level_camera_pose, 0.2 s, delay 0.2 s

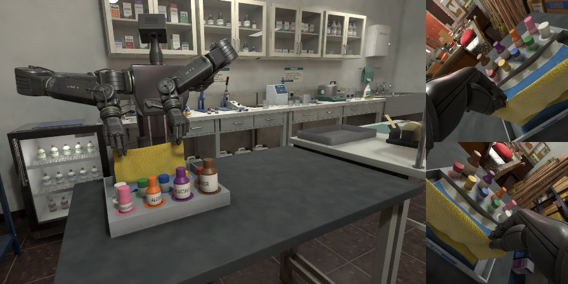R -301 202 733, 0 100 0, 47 0 -88, 0, tips 12 35 105, 21 41 105, 5 44 106, -8 36 47, -18 35 43. L -134 190 804, 0 100 0, -47 1 88, 0, tips 13 -32 105, 21 -39 105, 6 -40 106, -9 -36 47, -18 -35 43. Base. Camera 327, -1 23 97, 100 4 0
R425551433500600500547500412000t500500500i500500500m500500500r500500500l500500500 L466547451500600500453501588000t500500500i500500500m500500500r500500500l500500500 B500500500

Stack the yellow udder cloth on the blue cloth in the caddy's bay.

R427556428500600500546500411000t507539476i492482490m497480487r500499500l501499501 L469553446501600499454501589000t506462477i492517490m496519487
